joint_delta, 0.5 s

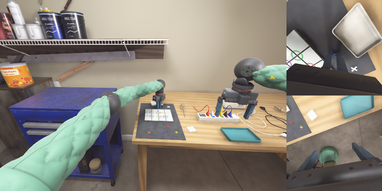R joints 103 60 -89 116 -79 98 -123, 675 -304 235, 0 0 -100, 0 -100 0, 110. L joints 87 7 -93 38 91 -85 80, 1065 43 13, -1 0 -100, 76 -66 0, 16. Torso joints 560. Camera 156 12 549, 89 16 -42, 18 -98 -1

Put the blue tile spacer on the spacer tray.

L515503485509505504482498
